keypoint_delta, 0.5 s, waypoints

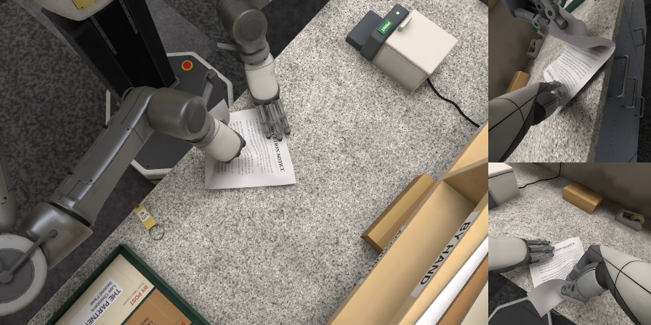R -53 853 267, -16 90 41, 74 38 -55, 0, tips 17 43 135, 19 56 136, 7 49 68, -12 47 60. L 49 951 396, 22 96 18, -22 -13 97, 40, tips 30 -105 101, 29 -156 104, 4 -167 109, -19 -157 105. Camera 953, -1 97 23, 100 1 0

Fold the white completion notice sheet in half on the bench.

R525504494473486509480494507t502514495i500487495m500499500r500500500 L534501480522499485493499492t500500499i501501501m501502502
